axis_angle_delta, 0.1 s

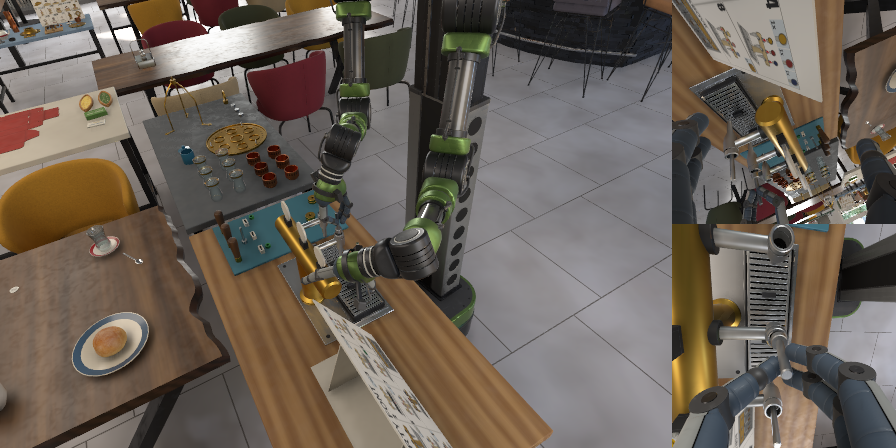R 434 139 253, -17 -4 -98, -98 -4 17, 0, tips 0 -9 146, 12 10 147, -12 5 145. L 584 360 293, 7 -54 -84, 83 -44 35, 126, tips 0 75 146, 12 -74 147, -12 -74 147. Base. Camera 893 893 1003, -39 -65 -66, -82 57 -8

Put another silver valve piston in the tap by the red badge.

right position: -0.1 -0.1 -0.5; rotation: 0.68 -0.73 0.00 1.8; thumb: 0.0 0.3 -0.1; index: 0.0 -0.6 -0.2; middle: 0.0 0.0 0.1
left position: 0.0 0.0 0.0; thumb: 0.0 0.0 -0.1; index: 0.0 0.0 0.0; middle: 0.0 -0.1 0.0
base: 0.0 0.0 0.0
